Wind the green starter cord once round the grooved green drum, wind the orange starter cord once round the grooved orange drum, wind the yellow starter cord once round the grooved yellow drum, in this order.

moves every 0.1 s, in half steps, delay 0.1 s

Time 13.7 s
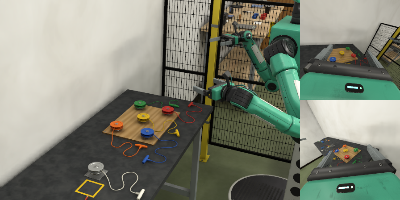C525 R601658809409508459460507591110e706728822 L562656636443508582581492558110e672698610

R504456502e498458499 L504456502e500458500
R504458502e501460498 L504458500e500460500
R504458500e501460498 L504458500e500460500
R504458500e500460500 L504456502e500460500
R504458502e500460500 L504458502e500460500
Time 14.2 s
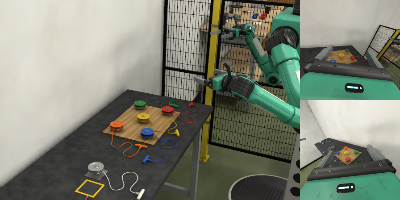C525 R601647809409508459460507591110e706717822 L562645636443508582581492558110e672687610

R504458502e500458500 L504456502e498460499
R504456502e500458500 L502456501e498458499
R503456499e500458500 L504456500e500458500
R503458499e500458500 L504458500e500458500
R504460502e501460498 L504458502e500460500
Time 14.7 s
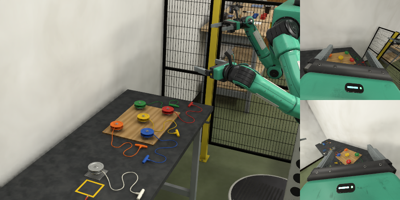C525 R601637809409508459460507591110e706708822 L562635636443508582581492558110e672677610

R504464502e506462496 L504464502e501462503
R504474502e511466494 L504472502e502468505
R504484502e507480494 L504484500e501480503
hold
L502496501
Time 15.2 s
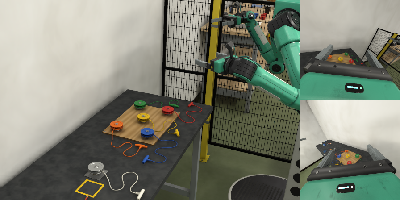C525 R601630809409508459460507591110e708699821 L562628636443508582581492558110e673668611

hold
L504496502
hold
B500501500
B500505502
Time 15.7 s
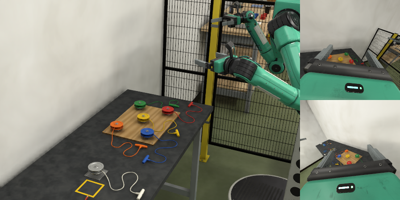C525 R601630809409508459460507591110e708699821 L562628636443508582581492558110e672669611

B500511504
B500518506
B499524509
B499531512
R502498495 B499537513
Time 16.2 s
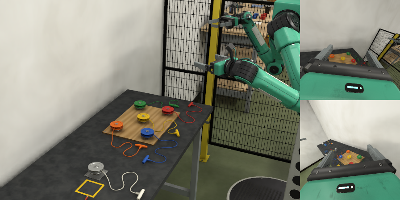C525 R594630797410508457457507590110e700699812 L559628623441508580580492560110e670668600

B499542515
B499547517
B499552519
B498556520
B498560522
